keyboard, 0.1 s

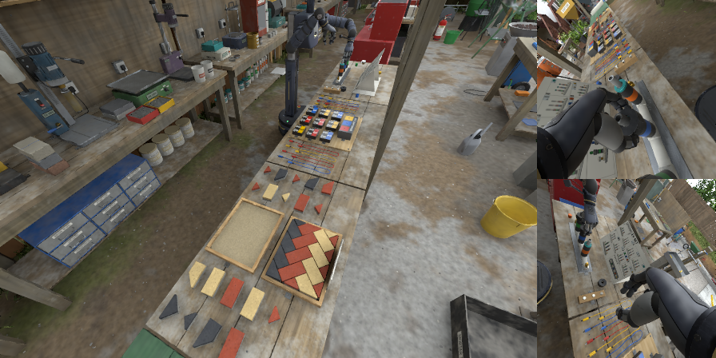R 432 536 1955, 0 100 1, 95 0 31, 27, tips 15 26 124, 23 68 126, 7 68 125, -10 40 66, -21 39 59. L 707 797 2352, 0 100 0, 36 0 93, 48, tips 15 -15 124, 24 -77 126, 6 -78 125, -10 -41 57, -21 -40 52. Base. Camera 959, -4 72 69, 100 5 0

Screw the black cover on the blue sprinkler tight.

L> f1 e10 x15 thumb -1 0 0 ring 0 -1 -1
